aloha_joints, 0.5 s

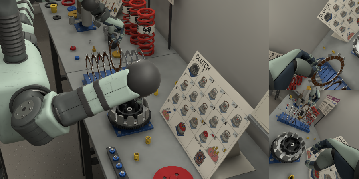R joints 120 21 54 114 18 9 -47, 453 51 193, -2 19 -98, 63 77 13, 30, tips 13 18 104, 20 60 105, 5 61 105, -8 34 56. L joints 153 77 44 118 69 5 -52, 458 371 262, 0 1 -100, -100 1 0, 0, tips 13 -33 103, 19 -43 105, 5 -42 105, -9 -36 47. Torso joints 698. Base. Camera 52 -1069 1054, 26 78 -57, 95 -32 -1
[2.670, 1.343, 0.769, 2.062, 1.210, 0.080, -0.916, 0.00, 0.013, -0.033, 0.103, 0.019, -0.043, 0.105, 0.005, -0.042, 0.105, -0.009, -0.036, 0.047, 2.089, 0.359, 0.942, 1.996, 0.319, 0.153, -0.813, 0.37, 0.013, 0.018, 0.104, 0.020, 0.060, 0.105, 0.005, 0.061, 0.105, -0.008, 0.034, 0.056, 0.698, 0.000, 0.000, 0.000]

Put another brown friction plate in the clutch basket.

[2.672, 1.194, 0.809, 2.091, 1.292, -0.114, -0.545, 0.00, 0.018, -0.064, 0.085, 0.016, -0.028, 0.097, 0.004, -0.027, 0.095, -0.009, -0.035, 0.048, 2.089, 0.357, 0.942, 1.995, 0.320, 0.154, -0.812, 0.37, 0.013, 0.018, 0.104, 0.020, 0.060, 0.105, 0.005, 0.061, 0.105, -0.008, 0.035, 0.055, 0.698, 0.000, 0.000, 0.000]
